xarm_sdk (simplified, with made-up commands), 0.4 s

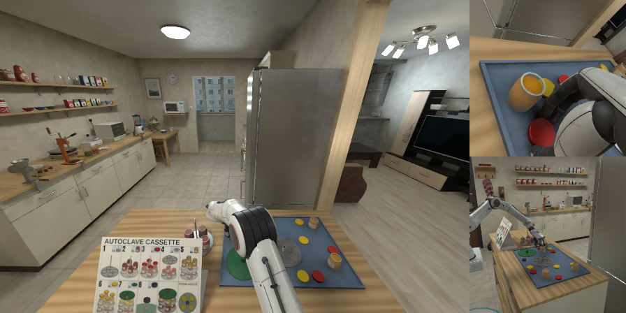R 751 157 27, 0 0 -100, 62 -79 0, 48, tips 21 30 177, 34 99 178, 9 98 178, -14 57 93, -30 56 85. Base. Camera 35 158 819, 93 0 -37, 0 -100 0
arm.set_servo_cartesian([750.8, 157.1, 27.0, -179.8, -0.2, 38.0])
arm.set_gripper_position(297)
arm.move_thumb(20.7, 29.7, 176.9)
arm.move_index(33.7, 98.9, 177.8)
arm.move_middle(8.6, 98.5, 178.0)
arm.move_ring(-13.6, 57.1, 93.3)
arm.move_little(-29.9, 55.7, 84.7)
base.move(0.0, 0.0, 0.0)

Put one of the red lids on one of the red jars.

arm.set_servo_cartesian([750.4, 157.3, 41.6, -180.1, 0.0, 37.9])
arm.set_gripper_position(196)
arm.move_thumb(22.0, 37.9, 175.9)
arm.move_index(33.9, 96.4, 178.0)
arm.move_middle(8.6, 96.6, 177.0)
arm.move_ring(-14.6, 57.1, 91.3)
arm.move_little(-30.0, 55.7, 81.7)
base.move(0.1, -0.1, 0.0)
